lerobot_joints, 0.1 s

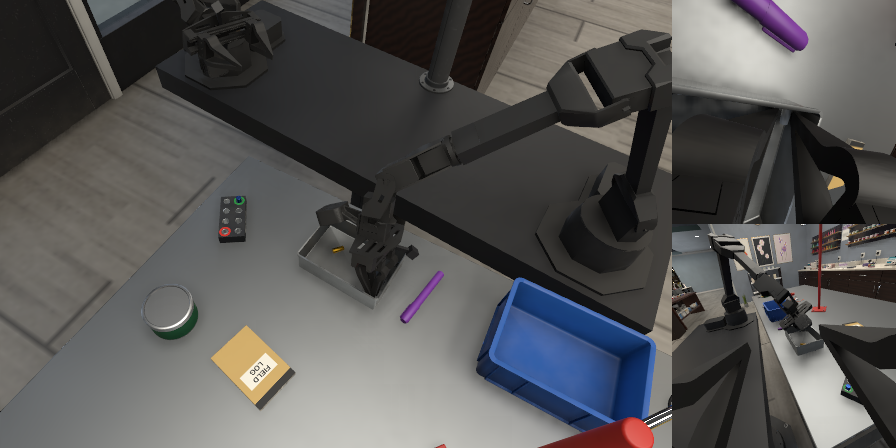R joints 29 -29 154 111 52 44, 239 -198 233, 22 97 -13, 97 -21 11, 66. L joints 55 26 102 -39 55 -6, 398 172 27, 46 23 -86, 88 3 48, 13. Camera 722 278 690, -50 -29 -82, -56 83 5
{"right_j1.pos": 29.4, "right_j2.pos": -28.8, "right_j3.pos": 153.9, "right_j4.pos": 110.9, "right_j5.pos": 51.6, "right_j6.pos": 44.1, "right_grip.pos": 100, "left_j1.pos": 54.7, "left_j2.pos": 25.9, "left_j3.pos": 101.5, "left_j4.pos": -38.6, "left_j5.pos": 54.5, "left_j6.pos": -6.5, "left_grip.pos": 20}

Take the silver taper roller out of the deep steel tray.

{"right_j1.pos": 29.4, "right_j2.pos": -28.8, "right_j3.pos": 153.9, "right_j4.pos": 110.9, "right_j5.pos": 51.6, "right_j6.pos": 44.1, "right_grip.pos": 100, "left_j1.pos": 54.4, "left_j2.pos": 26.3, "left_j3.pos": 101.2, "left_j4.pos": -38.4, "left_j5.pos": 54.4, "left_j6.pos": -7.1, "left_grip.pos": 20}
